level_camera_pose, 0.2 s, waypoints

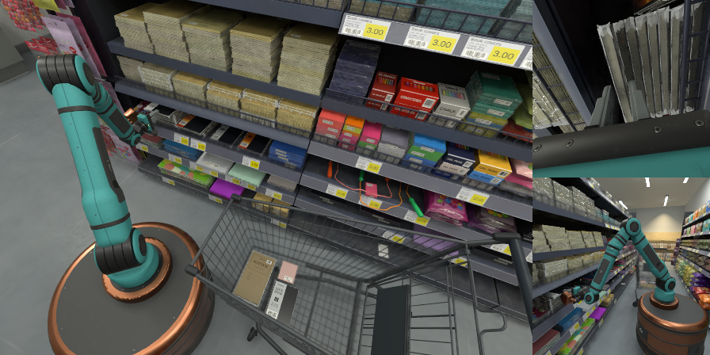R -600 873 1198, 37 0 93, 0 100 0, 22. Base. Camera 1497, 3 76 64, 100 -4 0
R350718549537500593500600500022 B500500500

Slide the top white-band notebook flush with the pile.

R347715544538500592500600500022
